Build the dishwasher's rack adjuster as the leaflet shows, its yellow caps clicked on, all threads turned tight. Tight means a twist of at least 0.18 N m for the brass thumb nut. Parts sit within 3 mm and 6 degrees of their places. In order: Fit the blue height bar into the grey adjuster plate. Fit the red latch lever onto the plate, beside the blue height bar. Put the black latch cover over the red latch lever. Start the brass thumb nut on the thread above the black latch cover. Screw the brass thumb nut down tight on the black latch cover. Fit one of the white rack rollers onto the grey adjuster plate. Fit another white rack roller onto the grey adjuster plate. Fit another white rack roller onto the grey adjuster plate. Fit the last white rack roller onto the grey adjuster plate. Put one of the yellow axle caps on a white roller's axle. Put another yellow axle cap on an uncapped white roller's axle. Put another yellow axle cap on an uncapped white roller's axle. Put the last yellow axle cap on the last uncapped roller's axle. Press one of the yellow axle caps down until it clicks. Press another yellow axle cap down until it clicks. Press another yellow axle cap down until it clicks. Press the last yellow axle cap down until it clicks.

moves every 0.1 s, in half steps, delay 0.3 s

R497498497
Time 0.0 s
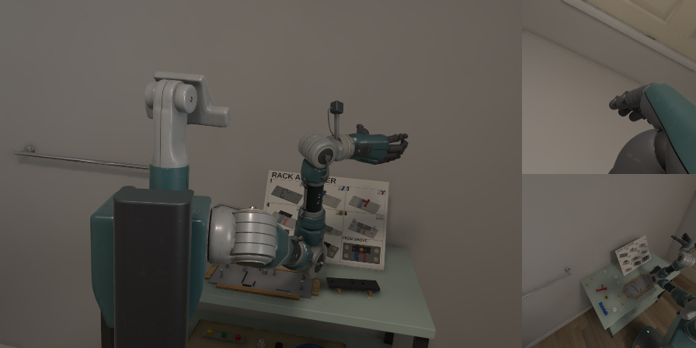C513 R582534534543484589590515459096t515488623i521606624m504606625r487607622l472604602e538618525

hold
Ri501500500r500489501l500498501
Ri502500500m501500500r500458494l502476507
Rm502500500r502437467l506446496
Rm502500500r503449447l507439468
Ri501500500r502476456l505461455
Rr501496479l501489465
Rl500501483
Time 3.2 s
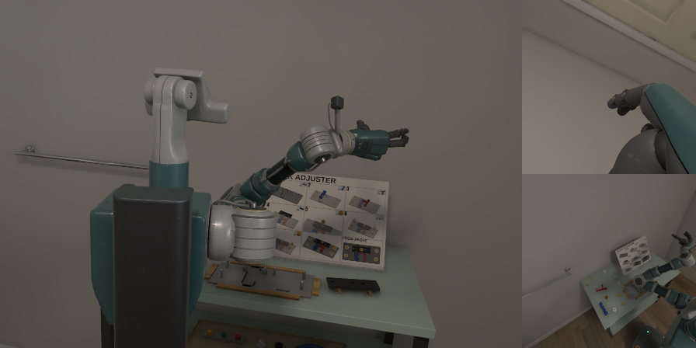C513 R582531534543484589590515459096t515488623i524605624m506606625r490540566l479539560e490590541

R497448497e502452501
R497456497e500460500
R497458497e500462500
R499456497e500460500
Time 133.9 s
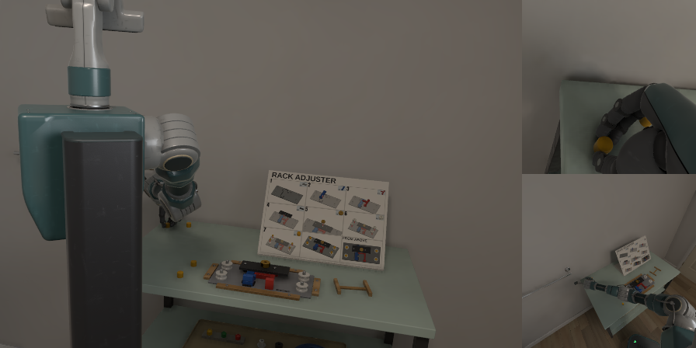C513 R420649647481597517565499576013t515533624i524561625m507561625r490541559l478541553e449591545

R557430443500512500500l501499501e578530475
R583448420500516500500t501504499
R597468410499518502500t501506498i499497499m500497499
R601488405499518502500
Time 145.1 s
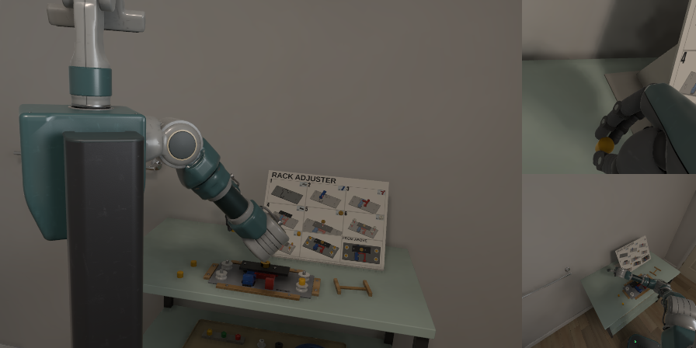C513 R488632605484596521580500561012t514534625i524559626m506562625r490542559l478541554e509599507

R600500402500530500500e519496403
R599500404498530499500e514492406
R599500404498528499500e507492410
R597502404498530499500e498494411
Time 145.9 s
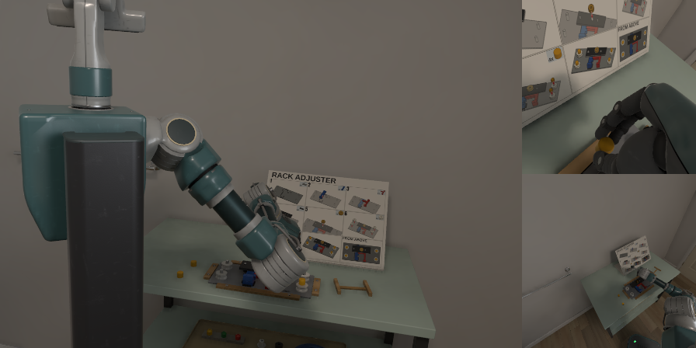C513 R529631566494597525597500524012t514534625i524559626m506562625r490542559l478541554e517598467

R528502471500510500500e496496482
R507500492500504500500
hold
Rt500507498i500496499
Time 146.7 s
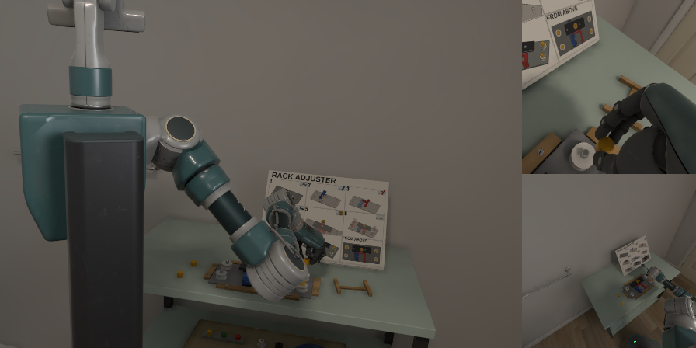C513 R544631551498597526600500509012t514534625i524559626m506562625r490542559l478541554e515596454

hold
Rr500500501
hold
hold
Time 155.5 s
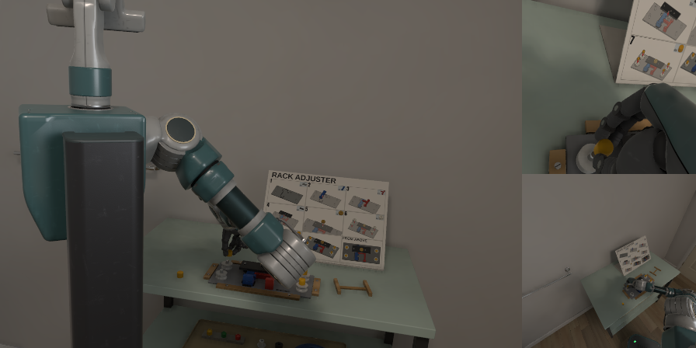C513 R486636566479597515564502577012t514531624i524557625m506559625r490541559l479541553e520595466

R500508500
R498510499
R498512499
hold
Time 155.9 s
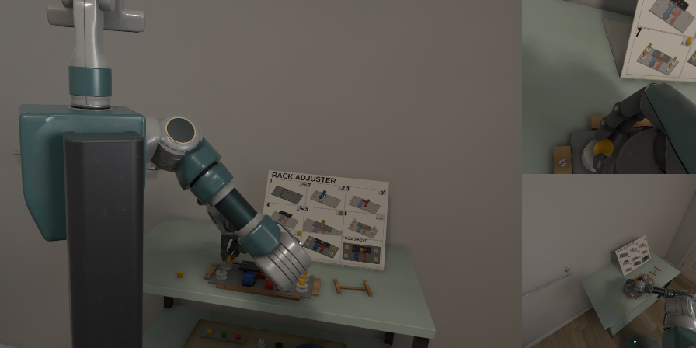C513 R485640566479597515564502577012t514531624i524557625m506559625r490541559l479541553e518596466

hold
Ri500497499
hold
Rt500505499i500498500
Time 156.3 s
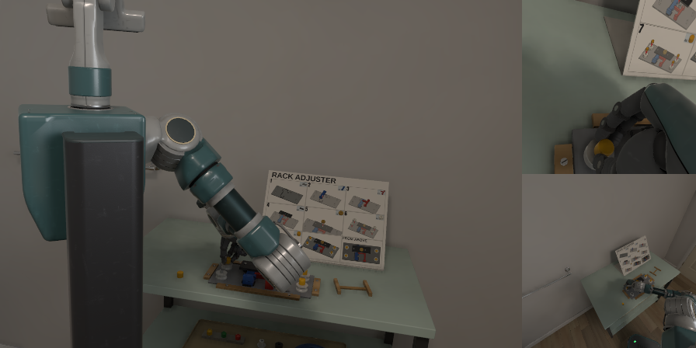C513 R485642566478596515564502577012t514531624i523557625m506559625r490541559l479541553e518597466

R499502497t500502500i499499500m500499500
Rt500499500i499501500m500501500
R498504499t500499500i500502500m500502500
Rt500498500i500502500m500503500
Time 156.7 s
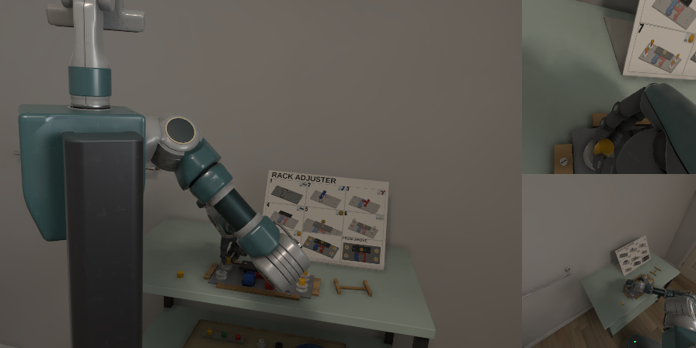C513 R485642566479596515564502577012t514531624i524556625m506559625r490541559l479541553e518597466

R498498499t500498500i500503500m500504501
R497488497500498500500t500495500i500507500m500508501r500500501l500500501e511490504
R491470495500494500500t501490500i500514500m500515501r500499503l500498503e519482506
R482454490500486500500t501489500i500516500m500514501r500499505l500499504
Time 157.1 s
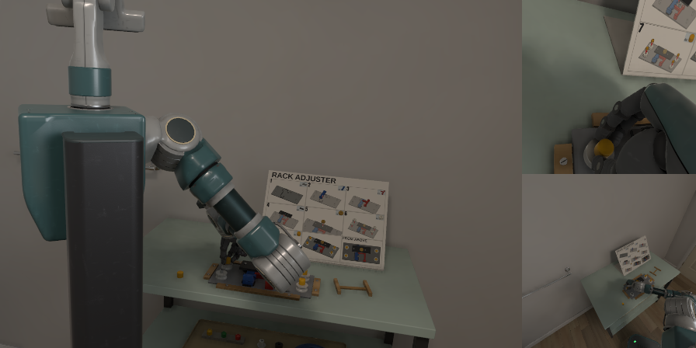C513 R485642566479597515564502577016t514528625i524559626m506560624r490541559l479541553e518597465

R456454475500466500500t501493500r500499505l501499504
R431464460503448499500r500500502l501499502
R417480451503436499500r500500502l500500502e539446496
R414494448503434499500l500500501e539444509
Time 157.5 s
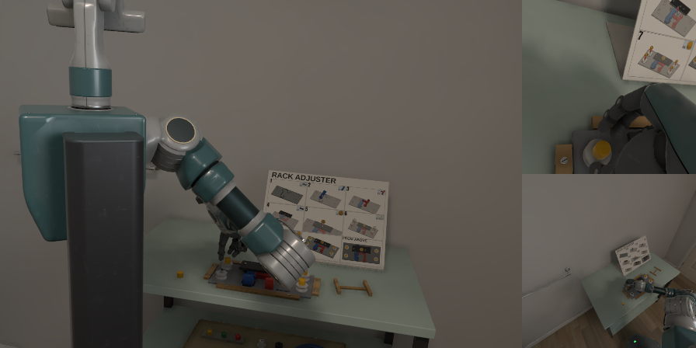C513 R484637565478597514561502580038t515520625i524571626m506573625r490540562l478539556e521594466

R415508453502436501500
R420518456502442501500
R439528469502460501500
R458532480500476500500
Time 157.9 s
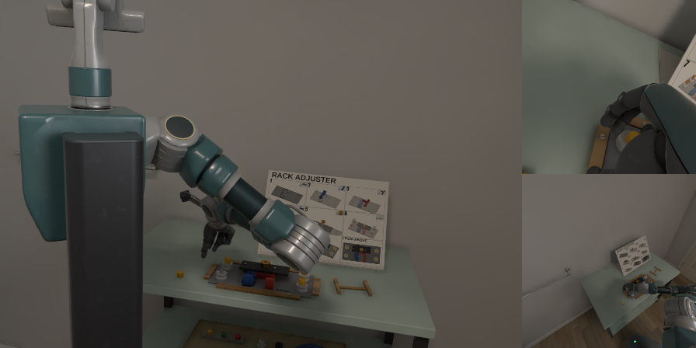C513 R468632556475597505523501597045t515517625i524577625m506577626r490540565l478539559e528584466

R480522491
R492508497
R498502499
hold
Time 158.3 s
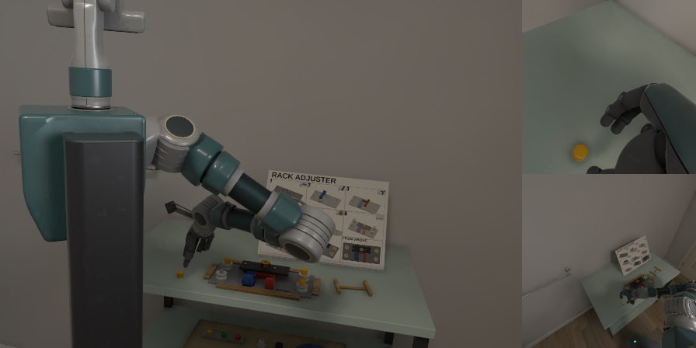C513 R455637549474597498493500600045t515517625i524577625m506577626r490540566l478539559e530581470

hold
hold
R492514499t500506500i500495500m501494500
R487530500
R485538499t500506500i500495500m500494500
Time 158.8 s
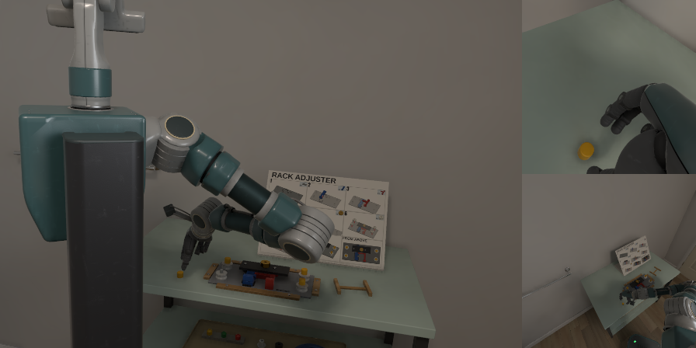C513 R454638549474597498492500600045t515517625i524577625m506577626r490540566l478539559e530582470

R485538499t500506500i500495500m500494500
R488530498t500505500i500495500m500494500
R492520497t500506500i500495500m500494500
R496510499t500506500i500495500m500494500
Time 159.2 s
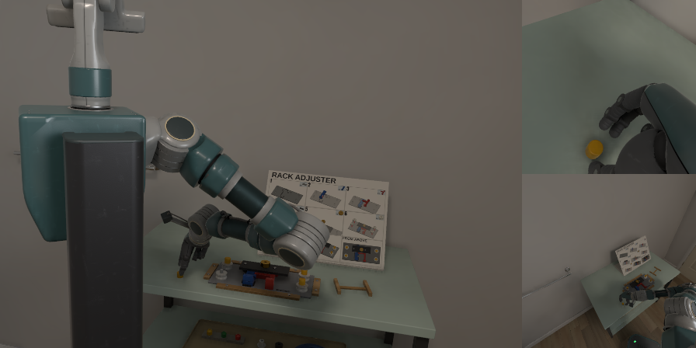C513 R452645549474597498492500600032t515524625i524571626m506570626r490540566l478539559e527587470

Rt500506500i500495500m500494500
Rt500506500i500494500m500494500
Rt500506500i500494500m500494500
Rt500501500i500494500m500499500
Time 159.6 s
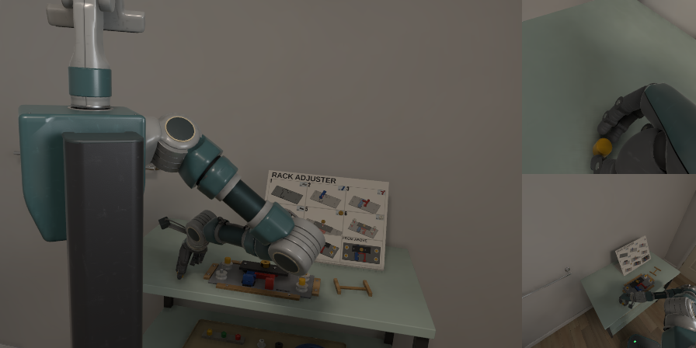C513 R451647550474597499492499600018t515531625i524564626m507563626r490540566l478539559e525589470

Rt500504499i500499500m500498500
Rt500508497i499498498m499497498r500500499l501500499
Rt500510497m499496498r500500497l501500497
Ri499496499
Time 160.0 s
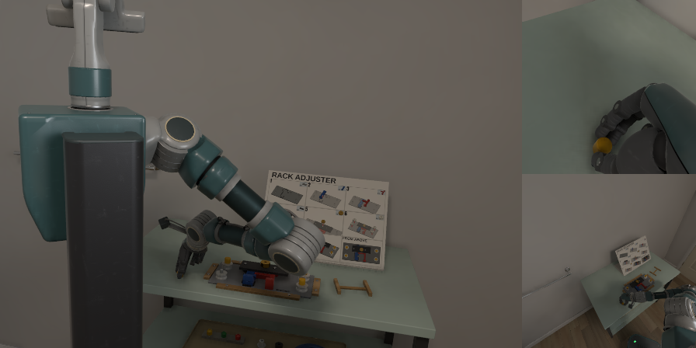C513 R451647550474597499492499600014t515532626i524560626m507561626r490540566l478539559e525589469

R499502496r500500497
R499500496r500500497l500501498
hold
R501496498
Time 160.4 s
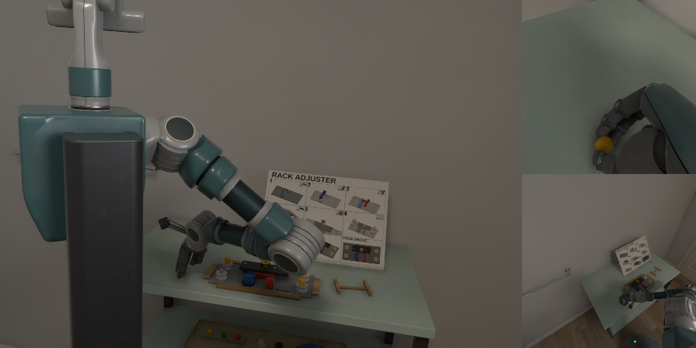C513 R451648549474597499492499600012t515534625i523561625m506561625r490540563l479539557e525589469

R503472499m500495499r500501498l500501498e516478509
R511446499500504500500e522466505
R547432499500522500500e521462469
R588434495500542500500t501507499r500501500e511462428
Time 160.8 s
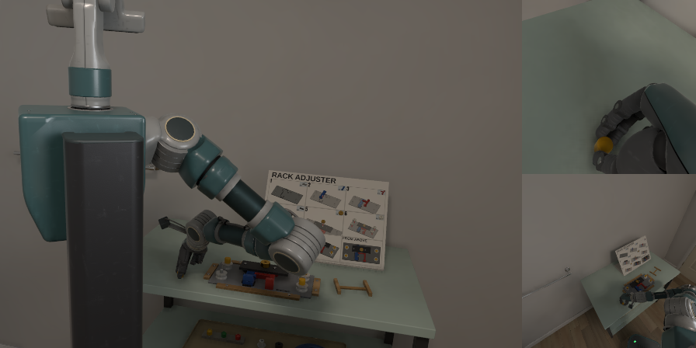C513 R452647549474597498492500600012t515534625i523560626m506561625r490540560l479540555e526589469

R616452492500554500500t501506499m500496499l501499501e490480396
R625472493500558500500t501507498e453518381
R607490495500550500500t501508498e436540401
R575500495500536500500m500496498e442540434
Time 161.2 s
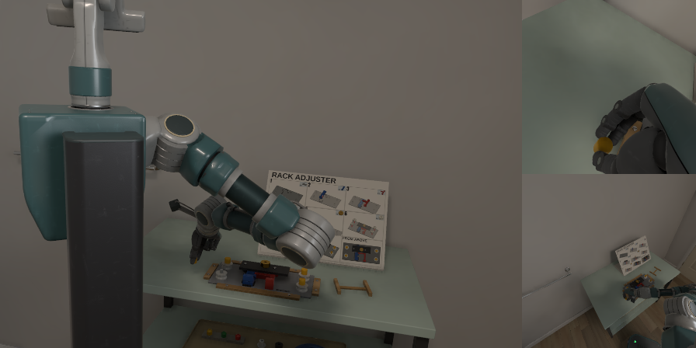C513 R464634549474597503511500599012t515533625i523560626m506561626r490541559l478541553e529582463

R540504499501520498500e466524470
Rl500501499e486510491
R499500502m500497499
Rt500507498i500497499l500501500
